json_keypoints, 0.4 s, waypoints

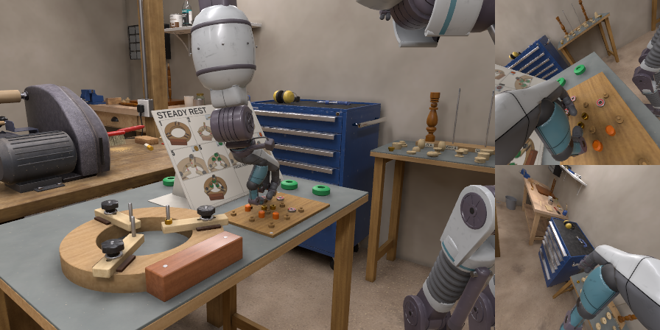R 599 53 573, 0 0 -100, 100 0 0, 119, tips 21 -14 152, 30 130 154, 6 130 155. L 88 570 28, 0 1 -100, -82 57 0, 14, tips 24 -34 133, 26 -82 135, 9 -54 93. Base. Camera -887 663 373, 97 -5 -24, -5 -100 0
{"right": {"points": [598.7, 53.3, 692.9, 529.5, 53.3, 572.7, 668.5, 53.3, 573.0], "thumb": [21.3, -13.6, 151.9], "index": [30.0, 129.6, 153.6], "middle": [5.7, 130.3, 154.5]}, "left": {"points": [87.5, 569.6, 147.5, 74.1, 579.9, 27.5, 101.9, 560.8, 27.6], "thumb": [24.2, -33.9, 133.3], "index": [25.9, -81.9, 134.9], "middle": [8.6, -54.4, 93.0]}, "base": [0.0, 0.0, 0.000]}

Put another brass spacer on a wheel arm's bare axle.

{"right": {"points": [598.6, 53.4, 693.0, 529.4, 53.3, 572.8, 668.4, 53.4, 573.2], "thumb": [21.2, -13.5, 151.9], "middle": [5.7, 130.2, 154.5]}, "left": {"points": [87.1, 569.8, 134.4, 73.5, 580.5, 14.4, 101.8, 561.1, 14.4], "thumb": [24.2, -33.7, 133.4], "index": [25.8, -82.5, 135.0], "middle": [8.6, -54.4, 92.8]}, "base": [0.0, 0.1, 0.000]}
